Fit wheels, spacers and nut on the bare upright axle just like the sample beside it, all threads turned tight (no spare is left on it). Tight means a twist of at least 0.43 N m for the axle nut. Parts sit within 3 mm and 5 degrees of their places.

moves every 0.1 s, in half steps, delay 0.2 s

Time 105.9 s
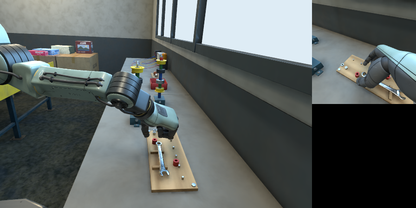C520 R503585399489588546597500524033t519520649i520592650m508552590r487549580e398528384

hold
R498510506t500504500i500496500
R496520511t500507500i500494500
R494530515i500494500
R496534518t500505500i500493500
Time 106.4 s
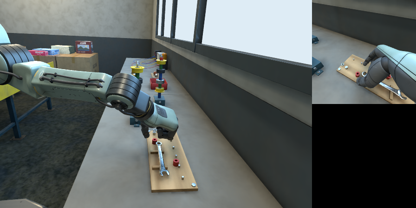C520 R502586400488588546597500524030t519522649i520590650m508552590r487549580e398528384

R496530518t500504500i500493500
R495524513t500504500i501493500
R497516507t500505500i501493500
R499508504t500505500i501493500
Rt500505500i501493500
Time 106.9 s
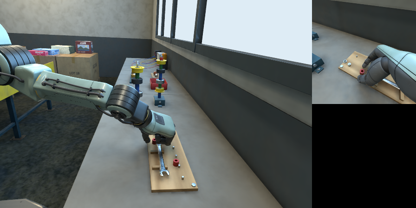C520 R501594404488588546597500524017t519530649i521579651m508552590r487549580e397529386

Rt500501500i501493500
Ri501493500
Rt500500499i501493499
Ri501493499
Rt500506499i500497499
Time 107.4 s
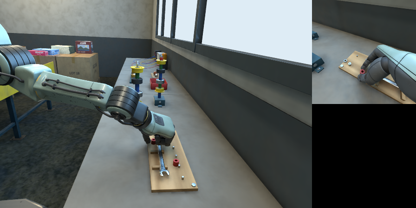C520 R501595404488588546597500524009t520532649i522568651m508552590r487549580e397529386

Rt500510498i500495498m500500497r500500497
Rt500509499i500497499m500499496r500500496
Ri501496499m500500496
Ri501494498m500500496r500500497
Rm500500496r500500497
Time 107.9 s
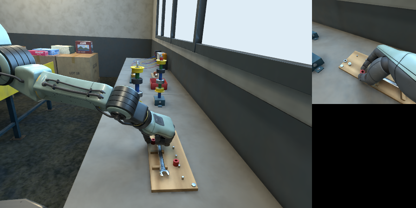C520 R501595404488588546597500524006t519535649i522567650m508552586r487549576e397529386

Rm500500496r500500497
R499496502m500500497r500501497
R499478504m500501497
R496456505500504500500r500501498
R492440514500512500500
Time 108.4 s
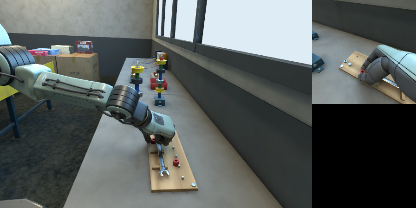C520 R501594404488588546597500524006t519534649i522566650m508552581r487549572e397530386

R486434525500518500500
R484432530502522501500t501508498i501492497r500501499
R485430535502526501500t501509498i502491497m500500498
R483426540502528501500t501511498i502490497m500501498r500501498
R479420545502530501500t501512497i502489496m500501498
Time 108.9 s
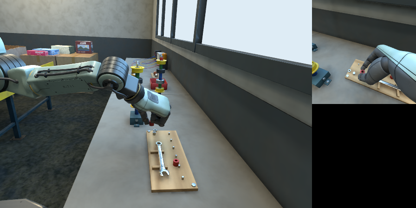C520 R498576410496588547600500509006t519534649i522566650m508553579r487551570e388536391

R477416549502532501500
R476414553502534501500m500500499
R472412556500534500500
R474414558499534502500r500501499
R472418562499534502500
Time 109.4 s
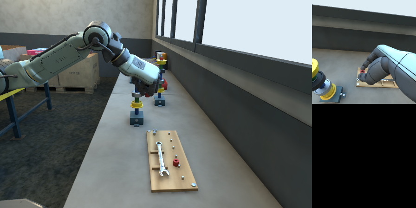C520 R493553423512588547597500477006t519535649i522566650m508554576r487551568e378542399

R473422567499534502500
R471424570499534502500
R472434575499532502500
R470446579499530504500
R475470567497520503500
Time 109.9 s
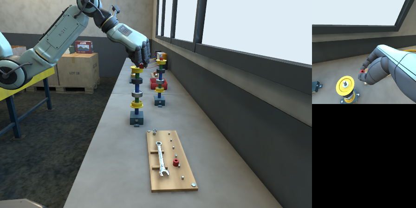C520 R485531440527588540584500446006t519535649i522566650m508554576r487552567e380540411

R481494551497510501500
R489504528t501510498i501490497
R498502510t502509498i501492497
Rt501508498m500500499
Rt501505499i501495499m500500501r500499501
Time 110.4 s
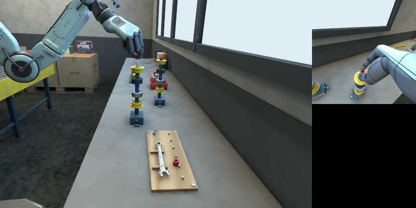C520 R480526453531588535575499434006t519535649i522566650m508554576r487552567e382538423

Ri501495499r500499502
R499504502m500499503r500499502
R500508500r500499502
R500510500
R500512500
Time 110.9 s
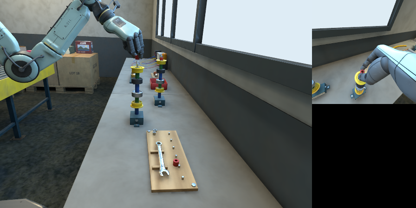C520 R480526454531588535576500435006t520535649i522566651m508553578r487551569e382538423

R500512500
R500510500
R500506500
hold
hold
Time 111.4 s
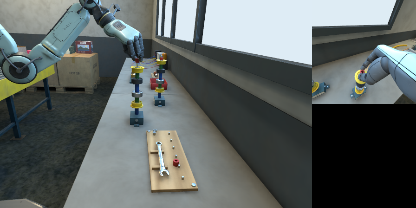C520 R480529454531588535576500435006t520535649i522566651m508553579r487550570e380539422

R498510499
R498518499
R500518500
R500516500
hold
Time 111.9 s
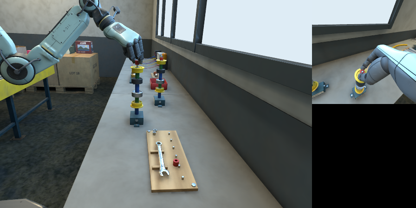C520 R480532454531588535576500435006t520535649i522566651m508553579r487550570e379539421

hold
hold
R500502500t500503499i500497499
R500504500t500499500i500499500
Ri500501500
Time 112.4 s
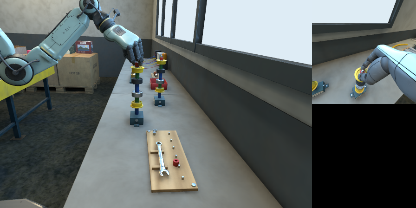C520 R480533454531588535576500435006t520535649i522566651m508553579r487550570e377540421

hold
Rt500499500i500501500
Ri500502500
Rt500495500i499506500
R500494500t500493500i498511500m500498504r500499505
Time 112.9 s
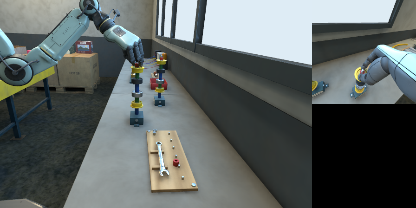C520 R480534454531588535576500435009t519533649i522568651m508553579r487550570e377540421

R500478500i498512499m500498505r500499506
R500462500t500498499m500498505r500499506
R500460500t500501500m500500503r500499505
R500470500t500502500m500500503
R500484500t500503500m500500503
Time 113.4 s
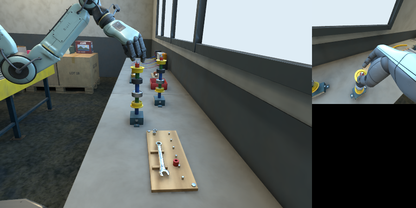C520 R480528454531588535576500435020t519527649i520581650m508551584r487549577e380539422

Rt500503500m500500503
Rm500501502
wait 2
Rt499494501i499508502
Rt500480502i499522502m499501501
Rt500467501i500531501
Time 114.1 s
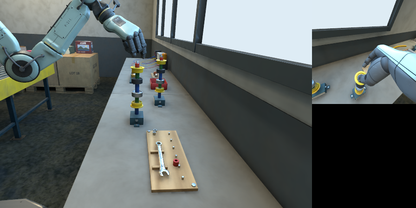C520 R480525454531588535576500435017t520530649i520582650m508551588r487548579e382537423

Rt501468498i501529497
Rt500477496i500520496
Ri500510497
hold
hold
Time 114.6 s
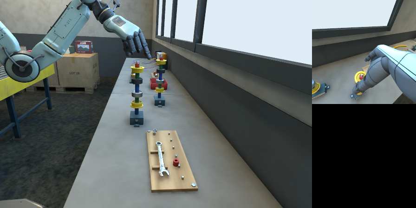C520 R480525454531588535576500435074t520492649i520618651m507552589r487548579e382537423

hold
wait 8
R504510489499494502500t500508501i500496501
R507524475497484503500t500512501i500493501
R513538460496476505500t500513501i500491500
R516546453494470504500t500511500i500494499
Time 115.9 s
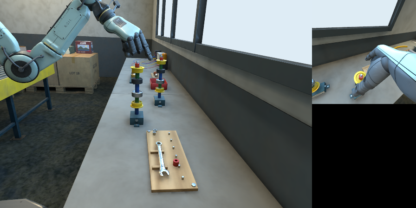C520 R480527452529589536578500438074t519492648i520618650m507552589r487548579e382538422

R518552453492468503500t500510500i500496498
R516554457492468503500t500509499i500495499
R519556460490466505500t500510494i499492500
R520558465488468504500t501511486i499490495
R521558472489470502500t502510483i500490489
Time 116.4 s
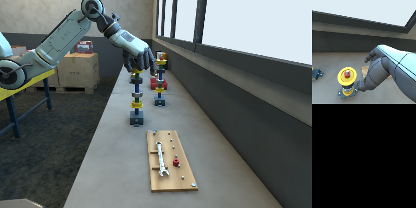C520 R484541440514592536593500463051t519510648i520607650m507552589r487548579e380541412

R522560476487468501500t501504490i502491485
R522562481487468501500t501504493i503492486
R523562485487470501500t501505497i500501504
R522560487485470499500t501507497i499501507m500500497r500500498
R523560490485470499500t500501499i501497495m501500500r500500501
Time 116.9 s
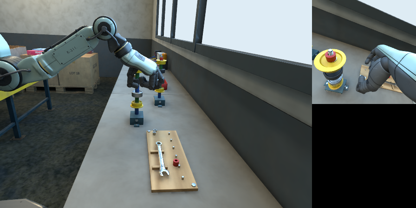C520 R490558433501597526600501494029t522523630i522590633m507552589r487548579e381540406

R522562491486470497500i501498492m500500501r500500501
R522562493486468497500i501499493
R522560493487468495500t500500501i499502501
R522560493487468495500t500503500i500498501m500500498r500500498
R519560494487470495500t500499500i500498498m501500500r499500500
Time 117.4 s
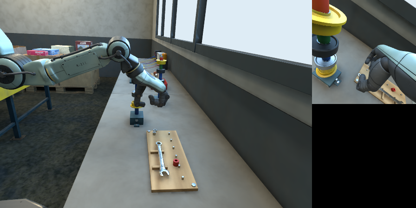C520 R496575430496599512597501525027t522525628i522590631m508552589r487548580e386538404

R519554496488472493500t500501499i500498498r499500500
R514542497491478495500t501503499i501497499m500500497r500501497
R509528499495486496500t500499501i500500499m500500501r501500501
R503514499497494497500t500497501
R501504498499498497500i500501500m500500502
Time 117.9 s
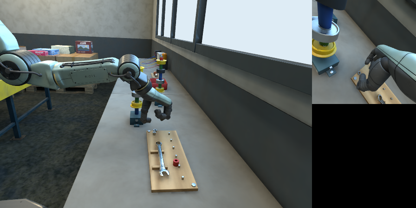C520 R501590428499600501587501549023t522528628i522587631m508552587r486549577e392534404

R498500499
hold
Rt500502500i500498500
R500508500500496500500t500505500i500495500
R500518500500492500500t500509500
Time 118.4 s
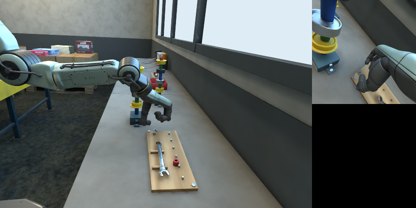C520 R501591428500600500586500550026t522525629i522588630m508552590r487548580e392534403

R500526500500490500500t500504500i500495500
R500526500500490500500i500495500
R500522500500492500500t501500500i500495500
R498518499500494500500t500502500i500497500
R498512499500496500500t500503500
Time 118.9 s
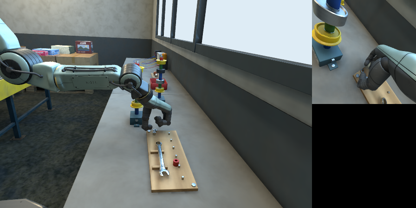C520 R501597428500600500582500557016t522531629i523580631m508552590r487548580e394533403

R500506500500496500500t500500499i500498499r500500499
Rt500502499i500496499m500500498r500500498
Rt500502500i500501500m499500500r499500500
Rt500501500i500499500
Rt500501500i500502500m500500501r500500501
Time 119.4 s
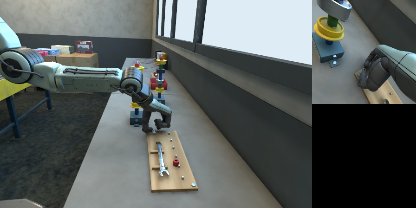C520 R501599428500600500580500560011t522534628i524575630m508552588r487548579e395533402

Ri500501500
R500504500
R500510500
R500512500
R500508500
R500500500
Rt500499501i500500501
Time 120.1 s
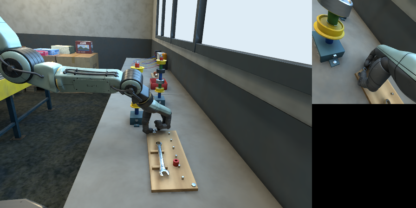C520 R501600428500600500580500560010t522535628i524577630m508552589r487548580e395532402

R500500500
hold
hold
hold
Rt500503500i500497500
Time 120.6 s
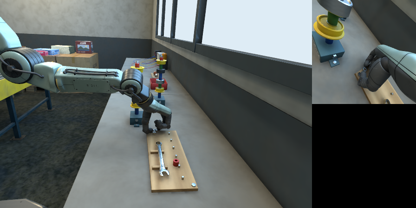C520 R501600428500600500580500560011t522535629i524577631m508552589r487548580e395532402

R500502500t500505500i500495500
R500504500i500495500
Ri501495500
R498506499i501495500
Rt500501500i501495500
R500504500t500502501i500496501
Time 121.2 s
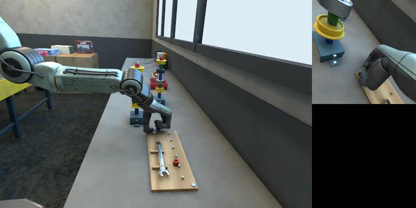C520 R501600428500600500580500560004t522539629i524572630m508552589r487548580e395532402

Rt500499500i499500500
Rt500502499i500499499m500500498r500500498
Rt501503498i501498498m500500496r500500496
hold
Rt500504499i500496499m500500496r500500496
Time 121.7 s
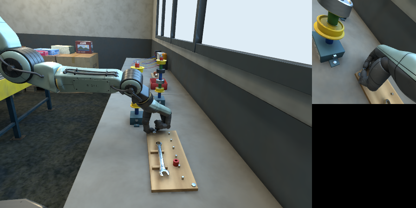C520 R501600428500600500580500560001t522540628i525568630m508552589r487548579e395532403

Rm500500496r500500497
Rm500500496r500500497
Rm500500496r500501497
hold
Rm500500496r500501497
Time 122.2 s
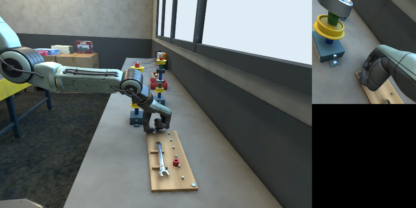C520 R501600428500600500580500560001t522541628i525568630m508552582r487548573e395532403

R498506499
Rm500501497r500501497
hold
hold
Rm500501500r500501499
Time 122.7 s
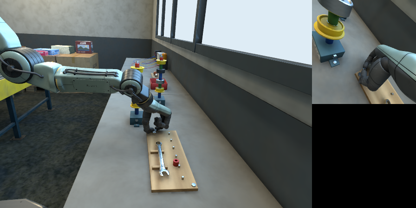C520 R501600428500600500580500560001t522541628i525568630m508553577r487550569e395532403

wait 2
R498500499
R498494499
R501486498
R503482499
R500480500
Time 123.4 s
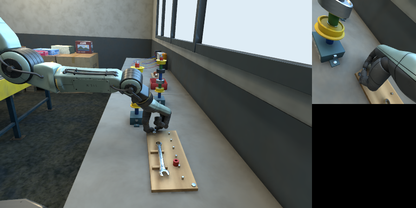C520 R501599428500600500580500560001t522541628i524568630m508554576r487551567e395533402

R499482502
R500490500
hold
hold
hold
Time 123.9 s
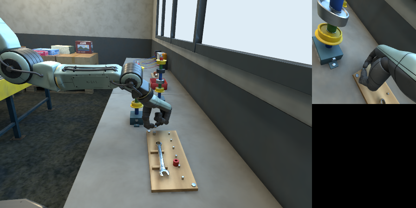C520 R501595427500600500580500560001t522541628i524568630m508554576r487551567e394533402

R499478502t501504499i501495498
R499452504
R494428511502500501500
R490412520502498501500
R489404524503494503500
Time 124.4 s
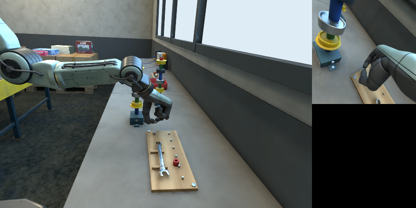C520 R501588428500600500580500560001t522541629i525567631m508554576r487551567e394533403

R486402527505492504500
R484404530504488506500
R482406532504486506500
R478406535503482503500
R471408538501478503500
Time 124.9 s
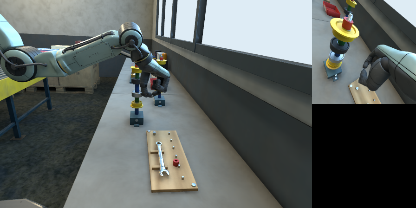C520 R497562435498600503575500566001t522540629i525567631m508554576r487551567e396532404

R465410542498476499500
R461416545497474497500
R458424548497474497500
R456438549496476499500
R464468544498484499500
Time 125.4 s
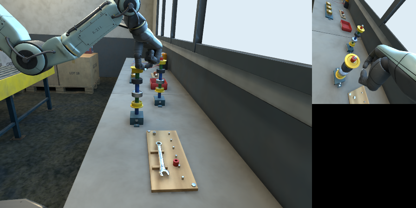C520 R488538446499600501560499580001t522540629i525567631m508554576r487551567e402527408

R474494535
R485504518
R495502507502498501500
hold
hold
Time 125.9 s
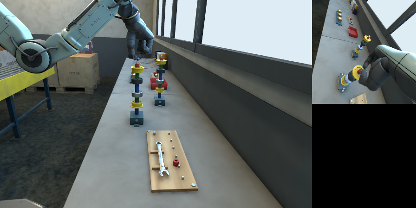C520 R480532455500600500552500585001t522540629i525567631m508554576r487551567e402526413

hold
R502504501
R501506503
R501508503t501505498
R500510500t500503499i500498500
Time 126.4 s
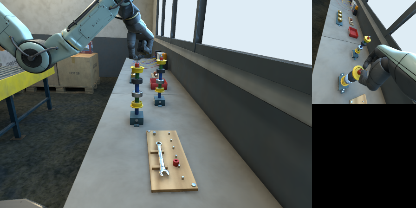C520 R480533455500600501552499586000t523543628i525565629m508554576r487551567e402526413

R500508500t499499502i499501502m500498514r500497513
Rt499502502i499502502
hold
R502502501t500503501
R502502501t500503501
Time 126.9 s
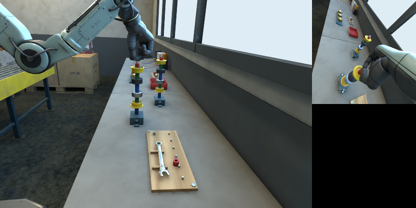C520 R480534456500600501552499586000t522547627i525565631m508552589r487548579e401527413

Rt500499501i500499500
Rt500501499i501496498m500500498r500500498
Rt500502498i501494497m500499496r500500496
R500502500
R500492500t500502500i500497499m500500496r500500496
R500478500i500498499m500500496r500500497
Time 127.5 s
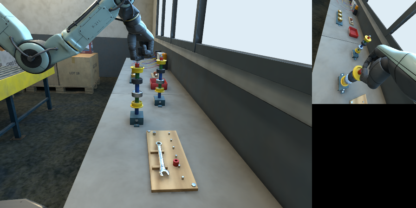C520 R481534456500600501552499586000t522548627i525563630m508552587r487548577e401527413

R500464500i501497499m500500496r500500497
R500458500t501503499m500500496r500501497
R500462500i501496498m500500496r500501497
R500470500m500500497r500501497
R500482500t500503499m500501497r500501497
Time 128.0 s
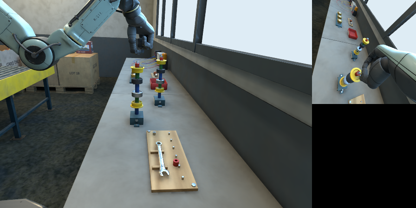C520 R481526456500600501552499586000t522548628i526563631m508552580r487549572e404524414

Ri500497498
Rt500501500i500499499m500502500r500501500
Rm500501502r500500502
Rm500500502r500500503
R501502498500502500500t500498500i500502500m500499504r500499503
R503508497500506500500t500491501i499510500m500499506r500499505
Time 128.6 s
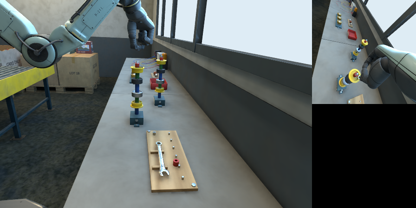C520 R481523456500600501552499586000t522548628i525564631m508553578r487551569e406522414

R507514494500512500500t500484502i498517500m500499509r500499507
R507518492500516500500t500485501i498515500m500500507r500499506
R507520492498518499500t500491500r500499504
R508520490498520499500t500497499
R507518492500516500500
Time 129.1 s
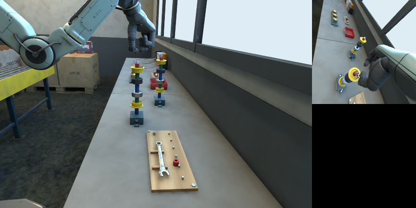C520 R482525454500600501559500581013t522534630i523579631m508552588r487549578e404524414

R505516493500512500500
R504510495500510500500
R503506497500506500500
hold
R501502498
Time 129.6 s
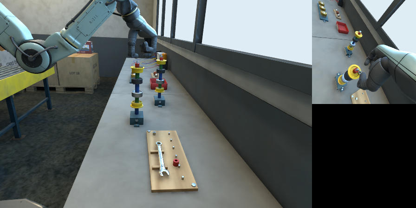C520 R484530452500600500569500572017t522531629i523582631m508552589r487548580e401527414

hold
R500500500
Rt500501500i500499500
R500506500t500504500i500496500
R500516500t500502499i500498499r500500499
R500524500t500499500i500499500r500501500
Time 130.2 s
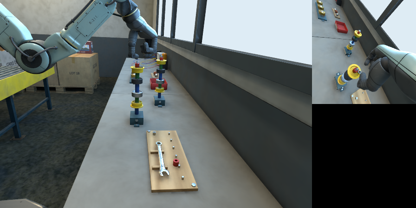C520 R484531452500600500570500571017t522531629i523581631m508552589r487548580e401527413

R500528500500502500500t500501500i500498500r500500501
R500526500t501500500i500498500r500500501
R499520502t500499500i500499500
R500514500t500502500
R500508500i500498499r500500499
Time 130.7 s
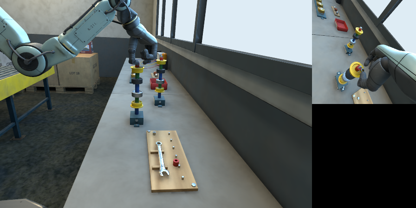C520 R484537452500600500571500571013t522533628i523578630m508552589r487548580e398529413

Rt500500501i500499500
Rt500499500
Rt500501500i500501501
Rr500500501
Rt500501500
R500504500
R500508500
